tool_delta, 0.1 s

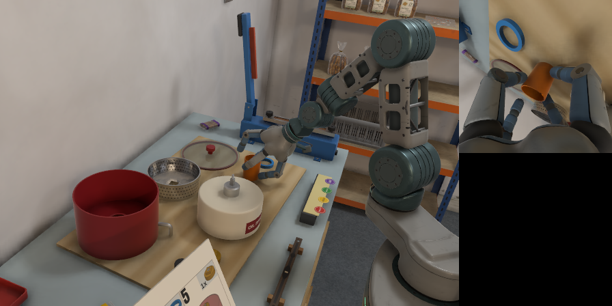R 122 629 1076, -54 78 33, -52 0 -86, 44, tips 0 -35 158, 50 0 157, 0 29 159, -49 0 157. Base. Camera 695, 4 49 87, 100 -9 0

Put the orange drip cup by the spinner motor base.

R487502484498500498485t500508497i500500500m500493498r500500500 B500500500
